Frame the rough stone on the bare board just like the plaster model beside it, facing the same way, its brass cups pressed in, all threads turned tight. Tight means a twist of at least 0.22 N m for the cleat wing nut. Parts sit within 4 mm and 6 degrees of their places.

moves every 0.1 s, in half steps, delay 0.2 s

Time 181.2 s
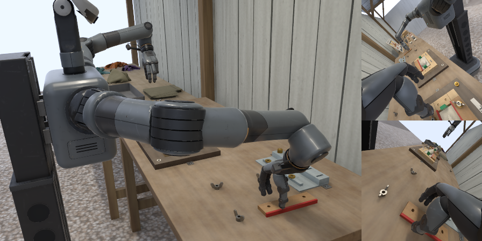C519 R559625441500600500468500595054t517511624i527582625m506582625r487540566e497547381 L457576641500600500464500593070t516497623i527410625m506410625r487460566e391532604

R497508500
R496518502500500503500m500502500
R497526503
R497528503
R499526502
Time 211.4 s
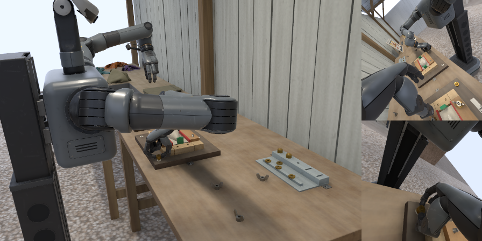C519 R472630521499600499401500513006t517529608i525559609m506545563r486543556e521561439 L457576641500600500464500593070t516497623i527410625m506410625r487460566e391532604

R500504500
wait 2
Rt501502499i500497499
Rt500500501i500499500
Rt500499500i500501500
R498498499t500498500i500502500
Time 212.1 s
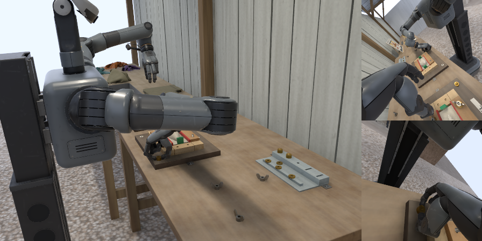C519 R472631521499600500401500513007t517529608i525559609m506545563r486543556e521562439 L457576641500600500464500593070t516497623i527410625m506410625r487460566e391532604

R500496500t500497499
R500494500t500497500i500503500
R501486498t500495500i501507500m500499504r500499504
R500480497t500498500m500500506r500498506
R500484497t501500500m500500506r500498507
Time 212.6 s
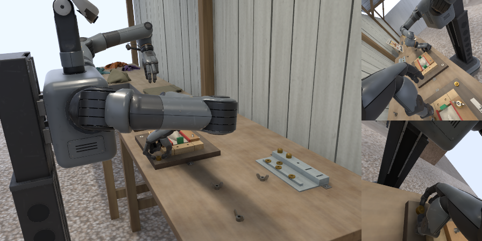C519 R472629521499600500401500513014t517524608i526564609m506544564r487542557e521561439 L457576641500600500464500593070t516497623i527410625m506410625r487460566e391532604

R500490500t500502500m500500506r500499505
Rt500501500m500500505r500500504
R500498500m500500504
Re500492503
Rr500500501
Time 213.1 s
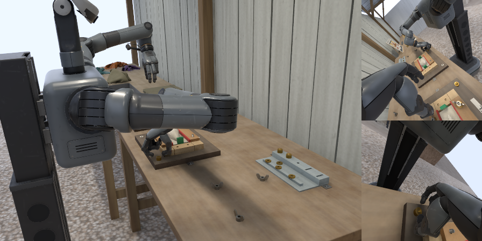C519 R472626521500600500401500513015t517524608i526568609m506544574r487540566e522560439 L457576641500600500464500593070t516497623i527410625m506410625r487460566e391532604

Rm500500501
Rt500503500i500497500
Rt500505500i499494500
hold
Rt500503500i499494499
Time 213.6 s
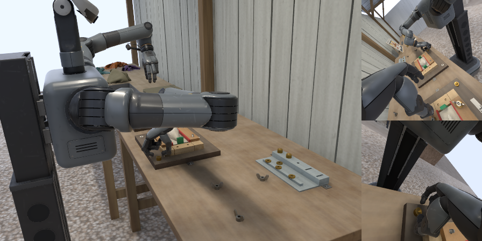C519 R472626521499600499401500513011t517527608i526565610m506544575r487540567e522559439 L457576641500600500464500593070t516497623i527410625m506410625r487460566e391532604

hold
Rt500502500
Rt500502500
Rt500502500
Rt500499500i500499500
Rt501504498i500494498m500500498r500500499
Rt500502500i500500501m500499500r500499500
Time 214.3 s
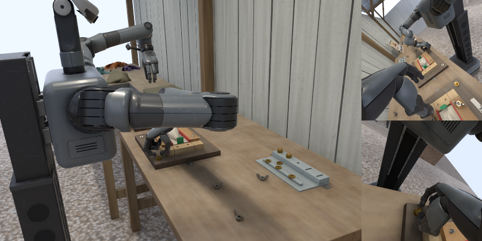C519 R472626521499600499401500513003t517532608i525559609m506544575r487540567e522559439 L457576641500600500464500593070t516497623i527410625m506410625r487460566e391532604

R500502500i500502501m500500501r500500501
R500504500500502500500m500500501r500500501
R500508500
R500512500
R498516499
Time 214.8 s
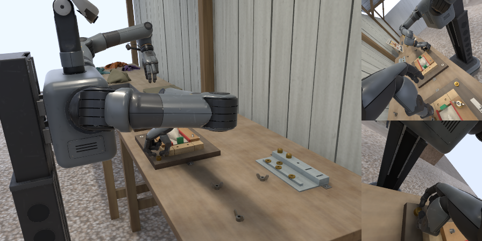C519 R472627521500600499401500514001t518533608i525559609m506544575r487540567e522560439 L457576641500600500464500593070t516497623i527410625m506410625r487460566e391532604

R498520499
R498526499500500500500
R500532500
R500536500t500506500i499495499m500500498r500500498
R500540500t501513497i499489496m500500497r500500497
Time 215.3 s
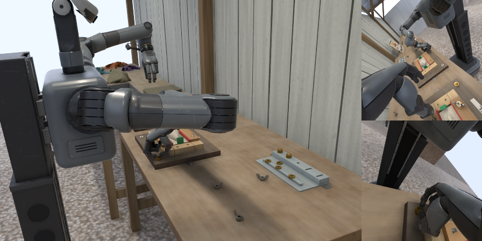C519 R472629521500600500401500514002t518533605i525559607m506544575r487540567e521561439 L457576641500600500464500593070t516497623i527410625m506410625r487460566e391532604

R500540500t503522492i499482491m500500497r500500497
R501538498t504525490i498480488m500500497r500500497
R507534498t503518494i499484492m500500497r500500497
Rt503515496i499486494m500500497r500500497
Rt502512498i499488496m500500497r500500497
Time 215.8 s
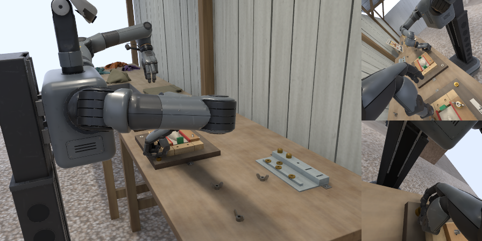C519 R471630521500600500401500514000t518541600i525554602m506544571r487540563e521561439 L456576641500600500464500593070t516497623i527410625m506410625r487460566e391532604

Rt502509499i499490497m500500497r500500497
Rt501508499i499491498
Rt501502502i500496501m500500501r500500501
R507530498t500492506i501506505m500500505r500500505
R506524499t499486508i501513507m500500506r500499506
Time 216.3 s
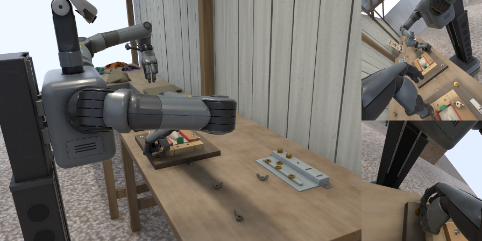C519 R471630521500600500401500514000t518541600i525553602m506544567r487540559e521561439 L456575641500600500464500593070t516497623i527410625m506410625r487460566e391532604

R504516498i501514507m500500506r500500506
R504504498t499484508i501514507
R506490499500502500500t499481509
R508476499t499481507i500501500
R513468497502506501500t499485504e502478488
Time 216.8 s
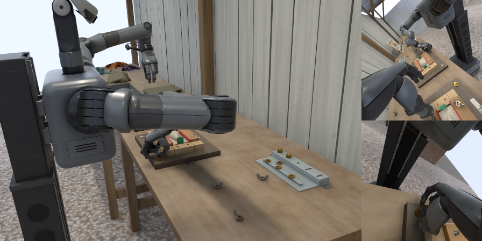C519 R471629521501600500401501514009t518531606i526568609m506544575r487540567e521561439 L457576641500600500464500593070t516497623i527410625m506410625r487460566e391532604

R524466496502512501500t500499500
R539472496500518500500t500505499
R559484495500524500500t500506498
R575492492500532500500t500504499
R583498491500536500500e496492452
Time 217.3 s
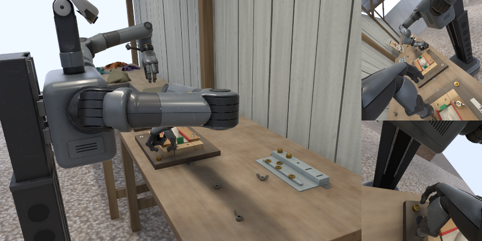C519 R481621520500600500404500528016t517523608i526568609m506544575r487540567e522556432 L457576641500600500464500593070t516497623i527410625m506410625r487460566e391532604

R585500492500536500500e496488455
R585500492500536500500e495492459
R587500492500536500500e494492466
R586500494500536500500
R585498492500536500500
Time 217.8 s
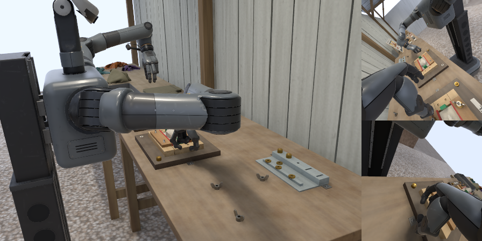C519 R504621518500600500419500559014t517525608i526568609m506544575r487540567e520554420 L457576641500600500464500593070t516497623i527410625m506410625r487460566e391532604

R586498491501538498500
R585498492501538498500
R585500492500536500500e498492490
R585500492500536500500
R586498494501536498500
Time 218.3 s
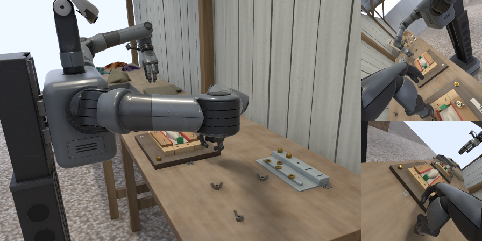C519 R528621516500600500445500583014t517525608i526568609m506544575r487540567e519553415 L457576641500600500464500593070t516497623i527410625m506410625r487460566e391532604

R585500492500536500500
R585502492500536500500
R585502492501536498500e499494504
R585504492501536498500
R585504492498538499500
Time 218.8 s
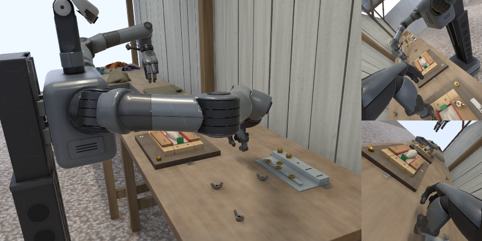C519 R552621514500600500477500597014t517525608i526568609m506544575r487540567e519553415 L457576641500600500464500593070t516497623i527410625m506410625r487460566e391532604

R585504492498538499500
R585504492501536498500
R586506494501536498500
R583506494500536500500e507498532
R579506493501534498500
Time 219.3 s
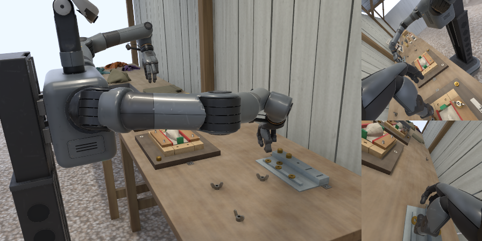C519 R575622512500600500512500599014t517525608i526568609m506544575r487540567e520554420 L457576641500600500464500593070t516497623i527410625m506410625r487460566e391532604

R570508494500530497500
R552510497498524499500
R535508498501516498500
R520506498501508498500
R508504499
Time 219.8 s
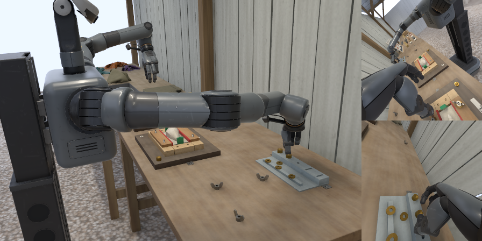C519 R592624510500600500536500593014t517525608i526568609m506544575r487540567e522556428 L457576641500600500464500593070t516497623i527410625m506410625r487460566e391532604

hold
hold
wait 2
R498504499
R498508499
R500516500500502500500
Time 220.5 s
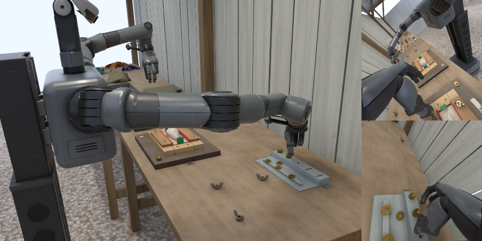C519 R593625510501600500538500593014t517525608i526568609m506544575r487540567e522556429 L457576641500600500464500593070t516497623i527410625m506410625r487460566e391532604

R499524502
R499526502
R500522500
R501512498
R500506500
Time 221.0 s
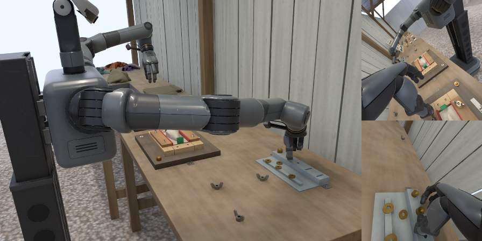C519 R593630510500600500538500592014t517525608i526568609m506544575r487540567e521559430 L457576641500600500464500593070t516497623i527410625m506410625r487460566e391532604

Rt500502499i500497499m500500499r500500499
Rt500506498i499493497m500500497r500500497
R500506500t501511497i499489496
Rt501507499i500494498m500500497r500500497
Rt500496502i501507503m500500503r500500502
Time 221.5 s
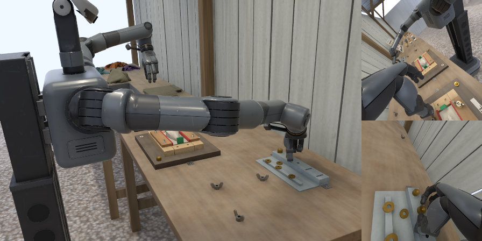C519 R593631510501600500538500592009t518528606i525562607m506544573r487540565e521559430 L457576641500600500464500593070t516497623i527410625m506410625r487460566e391532604

Rt500498501i500502502m500500503
Rt500501500i500498500m500500501r500500501
Rt500503500i499495499m500500497r500500497
hold
Rt500504499i500496499m500500497r500500497
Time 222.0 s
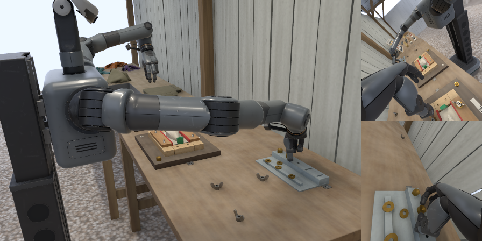C519 R593631510501600500538500592008t518528606i525561608m506544574r487540565e521559430 L457576641500600500464500593070t516497623i527410625m506410625r487460566e391532604

Rm500500497r500500497
Rm500500497
Rt501504499i500496499m500500497r500500497
R499498502m500500497
R499488502m500500497r500501498
